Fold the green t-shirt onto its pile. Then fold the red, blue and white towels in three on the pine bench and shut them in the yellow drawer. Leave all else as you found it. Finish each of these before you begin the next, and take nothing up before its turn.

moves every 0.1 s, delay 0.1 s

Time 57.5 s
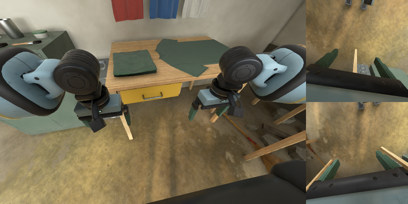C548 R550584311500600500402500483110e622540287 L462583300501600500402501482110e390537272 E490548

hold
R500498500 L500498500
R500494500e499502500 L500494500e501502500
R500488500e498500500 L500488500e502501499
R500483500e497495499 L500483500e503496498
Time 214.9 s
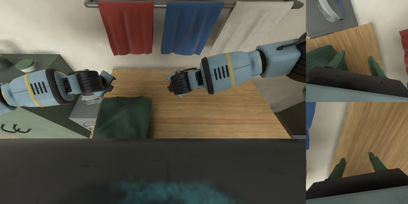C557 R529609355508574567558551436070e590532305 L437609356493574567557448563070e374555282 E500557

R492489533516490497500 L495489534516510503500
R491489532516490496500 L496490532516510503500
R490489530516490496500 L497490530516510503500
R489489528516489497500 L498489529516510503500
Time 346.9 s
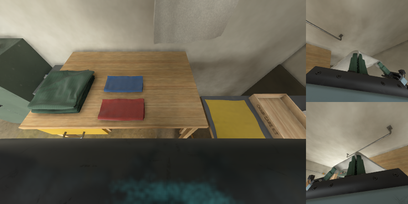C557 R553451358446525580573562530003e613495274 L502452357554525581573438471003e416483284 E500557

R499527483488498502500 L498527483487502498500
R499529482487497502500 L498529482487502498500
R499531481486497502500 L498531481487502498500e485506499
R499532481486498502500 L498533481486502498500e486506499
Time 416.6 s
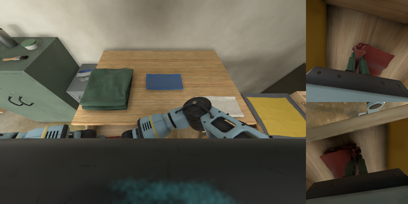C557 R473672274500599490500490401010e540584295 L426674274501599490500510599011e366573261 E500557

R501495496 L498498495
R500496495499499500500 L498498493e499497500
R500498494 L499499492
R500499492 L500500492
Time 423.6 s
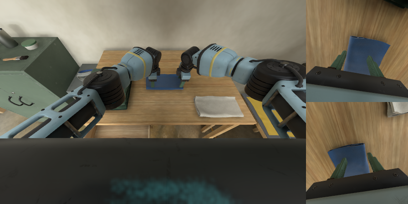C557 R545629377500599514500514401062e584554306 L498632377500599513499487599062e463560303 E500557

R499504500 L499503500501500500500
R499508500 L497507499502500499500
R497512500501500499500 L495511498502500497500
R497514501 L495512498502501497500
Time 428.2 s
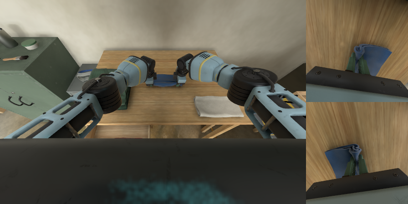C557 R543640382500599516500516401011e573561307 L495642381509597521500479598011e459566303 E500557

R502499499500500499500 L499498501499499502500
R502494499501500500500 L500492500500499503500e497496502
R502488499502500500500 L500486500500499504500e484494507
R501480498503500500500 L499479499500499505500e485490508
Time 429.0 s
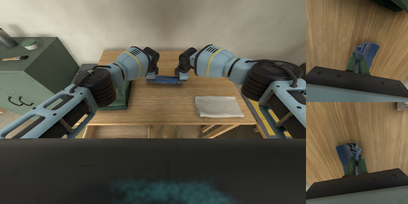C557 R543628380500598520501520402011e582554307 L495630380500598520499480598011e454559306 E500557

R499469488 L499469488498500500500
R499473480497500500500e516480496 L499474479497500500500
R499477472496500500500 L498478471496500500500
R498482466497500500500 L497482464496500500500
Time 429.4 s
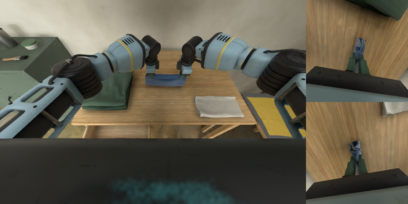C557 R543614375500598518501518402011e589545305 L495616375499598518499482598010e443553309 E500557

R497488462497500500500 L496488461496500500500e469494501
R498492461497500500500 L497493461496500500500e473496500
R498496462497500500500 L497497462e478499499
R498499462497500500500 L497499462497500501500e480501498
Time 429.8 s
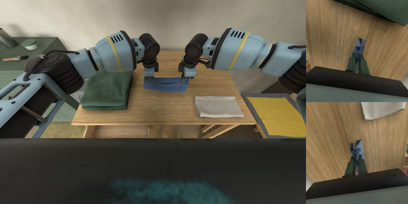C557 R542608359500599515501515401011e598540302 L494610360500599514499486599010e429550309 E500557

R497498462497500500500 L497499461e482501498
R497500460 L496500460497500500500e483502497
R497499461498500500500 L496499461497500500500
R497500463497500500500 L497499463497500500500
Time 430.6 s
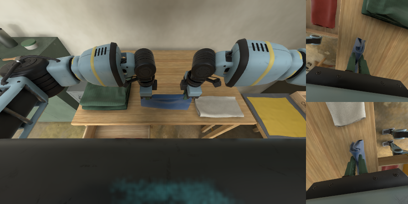C557 R540606329500599510501510401011e609538295 L492608329500600510499490600010e416552307 E500557

R499501491 L499501491
R500501496
L499500499499500500500
L500500500
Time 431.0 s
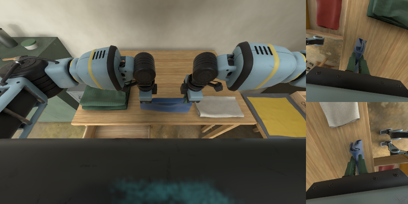C557 R539607324500600509501509400011e610538294 L491608324500600509499491600010e415552307 E500557

hold
hold
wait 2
R499500498 L499500498
R498500496 L498500496
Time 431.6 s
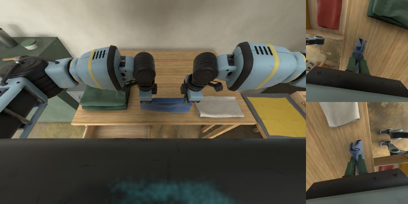C557 R539607324500600509501509400011e610538294 L491608324500600508499492600010e415552307 E500557

R497499492499500499500 L496500492499500500500
R495499488498500499500 L494500488498500500500
R492499484497500500500 L491500483498500500500
R489500480 L489500480498500500500
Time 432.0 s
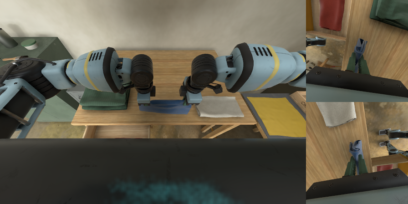C557 R537606320501600508501508400011e609538295 L489608320500600507499493600010e413553306 E500557

R485500478497500500500 L485500477497500500500
R481500476496500500500 L481501476496500501500
R477500475496500500500 L477502475
R474501475e477500513 L474503475497500500500e474499489
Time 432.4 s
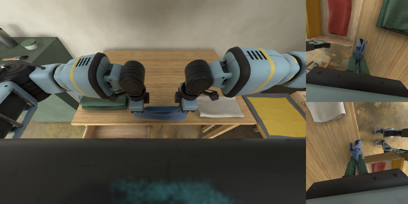C557 R530606311501600504501504400011e606538297 L483608311500600504499496600010e406554304 E500557

R470503477498500500500e472500515 L470503477
R468504479497500500500 L467503479498500500500
R466505481 L466505481497500500500
R465505484498500500500 L466505485
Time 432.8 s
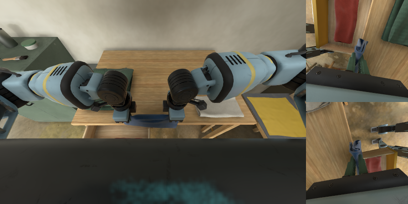C557 R517608301501600501501501400011e594539304 L470610301501600502499498600010e394554298 E500557

R465506488 L465505488498500501500
R464507490498500500500 L464506490
R463507491e461506507 L463507491498500500500
R463508493e461505505 L463507492
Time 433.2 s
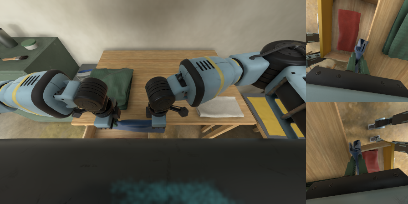C557 R502610296501600499500499400011e578543309 L454612296500600500499500600010e379554287 E500557

R463509494499500501500e463507503 L463509494
R465512495 L465511496499500500500
R465514497 L466513498
R466518498 L467517498
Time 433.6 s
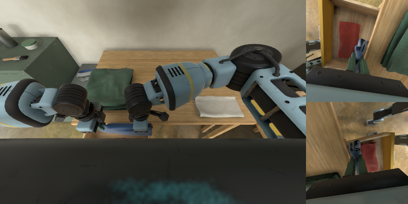C557 R486615294501600499500499400011e561546310 L438616294500600498499502600010e366553272 E500557

R469522498 L469523498
R475525499 L474526499
R485527500 L485527500
R495527500 L494526501
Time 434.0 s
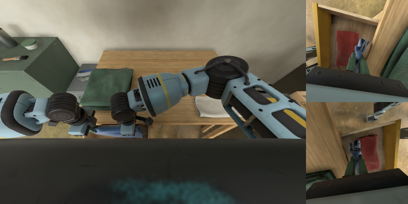C557 R474625293501600498500498400011e548553308 L426627293500600498500502600010e360553260 E500557

R500525500e497512497 L500525501
R500523500e497509498 L500523501
R500519500 L500519501e502505504
R500515501 L500515500e502503504
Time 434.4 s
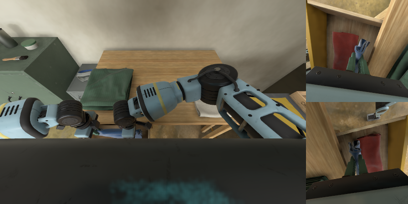C557 R473636293501600498500498400011e545558307 L425637293500600498500502600010e360557260 E500557

R501510501 L500510501
R501507500499499500500 L500507500499499500500
hold
R500501500
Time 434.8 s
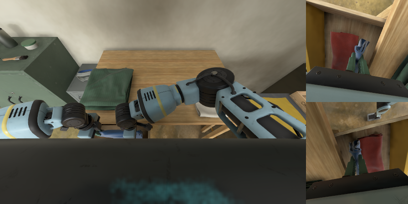C557 R473639294501600498501498400011e545561306 L425641293500600498499502600010e361558261 E500557

hold
hold
hold
hold
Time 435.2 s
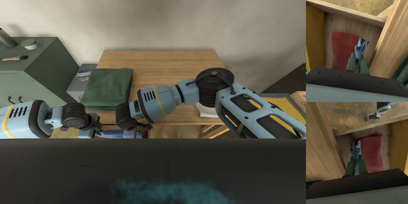C557 R473640294501600498501498400011e545561306 L425641293500600498499502600010e361558261 E500557

hold
hold
hold
hold
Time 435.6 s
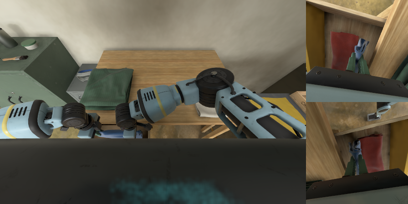C557 R473640294501600498501498400011e545561306 L425641293500600498499502600010e361558261 E500557

R500501499499500500500 L500502499
R500502499 L500503499
R500505497 L500506497
R499507495498500500500 L500508496499500499500
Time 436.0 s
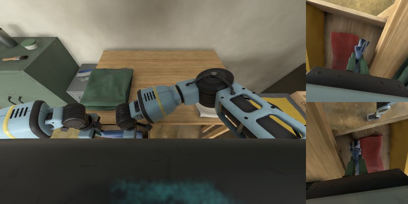C557 R473640293501600498501498400011e545561306 L425642293500600498499502600010e361558261 E500557

R499511494 L499511494
R499513493498500500500 L499514493498500500500
R500515492498500501500 L500516492
R500517492498500501500 L501517492498500500500
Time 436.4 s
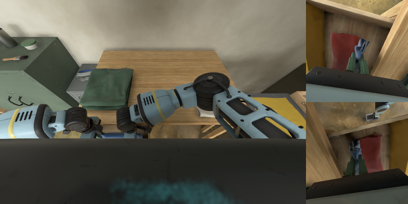C557 R473645291501600496501496400011e544564305 L425647291500600496499504600010e362560261 E500557

R501518491498500500500 L500518491
R500517489497500500500 L500518490498500500500
R500517486 L500517487498500500500
R500517485498500500500 L500516486498500500500
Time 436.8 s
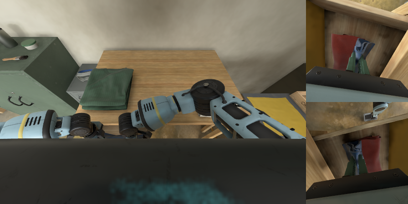C557 R473653287500600493501493400011e544570303 L425655286500600494499506600010e363564261 E500557

R500516484497500500500 L500515484498500500500
R500514484 L500515484498500500500
R500513483498500500500 L500514483498500500500
R500513482e495507495 L500513482
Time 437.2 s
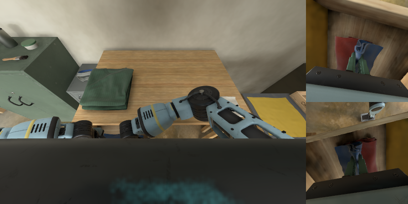C557 R473659280500600491501491400011e542575300 L425662280500600491499509600010e363567260 E500557

R500512481498500500500 L500512482498500500500
R500510481 L500510482
R500508482 L499508482e499502497
R500505484 L499506483
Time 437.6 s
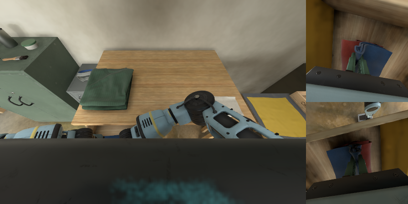C557 R473664272500599489501489401010e541579298 L426666272500599490499510599010e363569258 E500557

R500504486 L500504487
R500503489 L500503489
R501502492 L500502492
R501501495 L500501495
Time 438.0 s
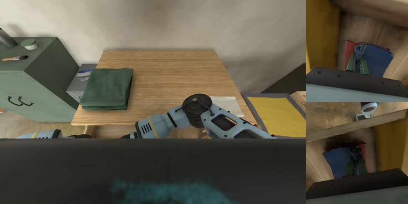C557 R473666266500599489501489401010e539581296 L425668266501599490499510599010e363570256 E500557

R500500498
hold
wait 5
R500500500499500500535 L500500500499500500535
R501500500500500500500 L500499500500500500500
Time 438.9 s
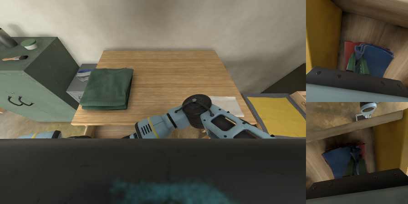C557 R473666266500599489501489401010e539581296 L425668266501599490499510599010e363570256 E500557

hold
R500499499 L500499500
R500498499 L500498499
R500497499 L500497499
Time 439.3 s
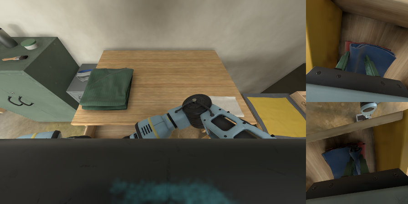C557 R473666266500599490500490401023e539581296 L425668265501599490499510599045e363570256 E500557

R500495500 L500495500
R500493501 L500493501
R500490502 L500489502
R501488503 L500487503
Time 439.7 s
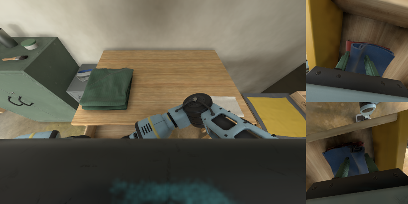C557 R473664266500599489500489401046e539580297 L425666265500599490499510599045e362569255 E500557

R501486504 L500486504
R500486505e500488505 L500486504
R500486507 L500486507
R500486510501500500500 L500486509
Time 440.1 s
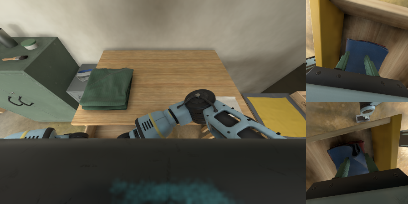C557 R473658267500599489501489401045e540577299 L425660267501599490499510599045e361566254 E500557

R501486512 L501486511501501500500
R500484513 L501485513
R500484515 L501484515
R501486515501500499500 L501485515
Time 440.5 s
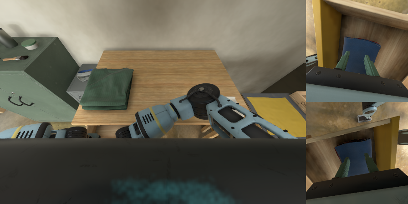C557 R473652272500600490501490400045e542572302 L426654272500600491500509600045e360563255 E500557

R501492510 L501491509
R500497503500500500500
L500500500
hold
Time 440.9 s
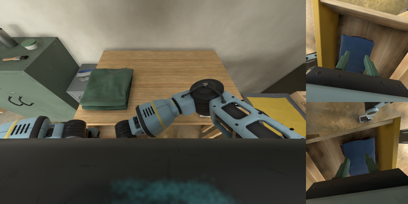C557 R474648276501600491501491400045e543570303 L426650276500600491500509600045e360562256 E500557

R500499500
R501497502 L500497502
R502493504 L502493504
R504486507 L504486507501500500500
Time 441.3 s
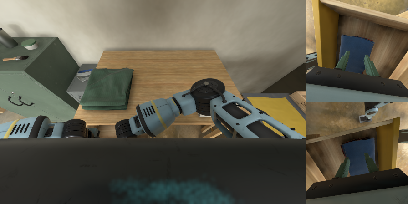C557 R474647277500600491501491400045e543569303 L426649277500600491500509600045e360562256 E500557

R506479510501500500500 L507479509
R510473513 L510472513
R514469516 L514468516
R519469519e522475510 L518469519501500501500e509493523
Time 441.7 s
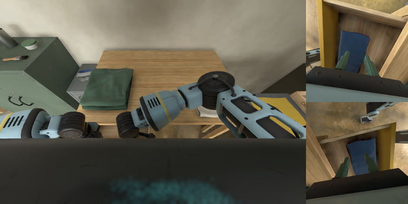C557 R477637282500600492501492400045e547564306 L430639281501600492500508600045e361560259 E500557

R522472521501500500517e525476508 L522473520501499501517
R525479521502500500500 L526479520502500500500
R529486520502500500500 L529485520502500500500
R534489520502500500500 L533490520503500500500
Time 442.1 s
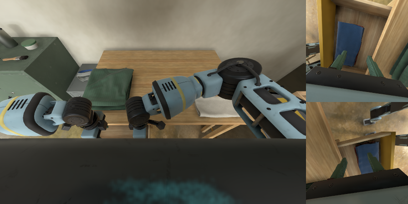C557 R487626290500600494501494400062e558555309 L440628290500600494499506600062e366558269 E500557

R539490521503500499500 L538491520503500500500
R543492520503500499500 L543492520503500500500
R546494519503500500500 L546493520503500500500
R548495519503500500500e548487489 L547494519503500500500e543503535
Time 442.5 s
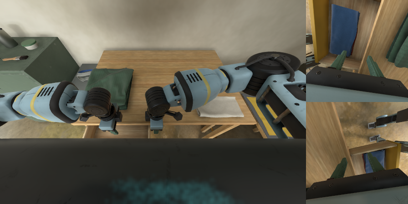C557 R504622299500600498501498400062e576550308 L457624298500600498499502600062e379561284 E500557

R548495518503500500500e546486486 L547495519503500500500
R547496518503500500500 L547497519504500500500
R547498518502500499500 L546498518504500500500
R546500518502500499500 L545500517503500500500
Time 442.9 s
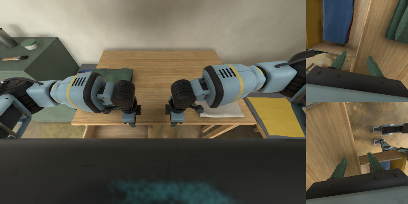C557 R525620307500600503501503400062e596545302 L477622306500600503499497600062e398562298 E500557

R544502517503500500500 L544501517503500500500
R543503517504500500500 L543503517504500500500
R544504517503500500500e531495475 L544503517504500500500
R544505517503500499500 L544505517504501500500
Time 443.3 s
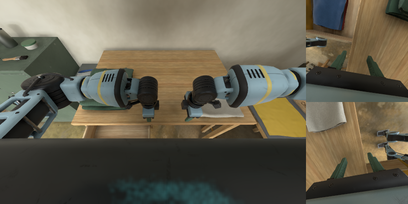C557 R544621314500600507501507400062e613544292 L496623314500600507499493600062e417564305 E500557

R544506516503500500500 L543506516503501499500
R541507513503500500500 L541507515503500499500e540500502
R538507513503500500500 L538507513503500500500e538499500
R531506511 L531506511503500500500e532500498
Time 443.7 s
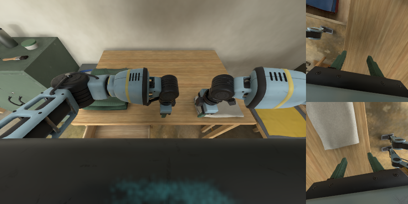C557 R562624321500599511501511401062e625543281 L515626320500599511499489599062e435565307 E500557

R524506508502500499500 L523505508e524501497
R515504505 L516504506502500499500
R510503503 L510503504
hold
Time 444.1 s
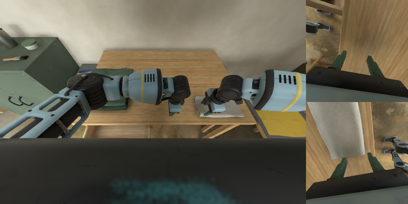C557 R571626324500599513501513401062e629543275 L524628324500599514499486599062e447565306 E500557

L501501500
hold
hold
hold
hold
